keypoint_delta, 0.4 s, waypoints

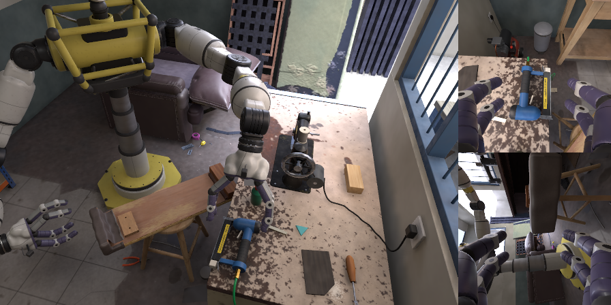R -720 1260 844, 79 14 60, -11 99 -8, 135, tips 29 -80 235, 29 81 234, -29 80 234, -29 -81 235. L 62 900 622, -13 81 -57, -98 -1 21, 159, tips 30 93 234, 29 -92 235, -29 -93 234, -29 93 234. Camera 1797, 2 69 72, 100 -3 0

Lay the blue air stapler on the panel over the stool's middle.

R500500499500495502501504500t500500500i500501500m500500500r500500500 L497511497516500494487496501t500485500i500512500m500513500r500487500
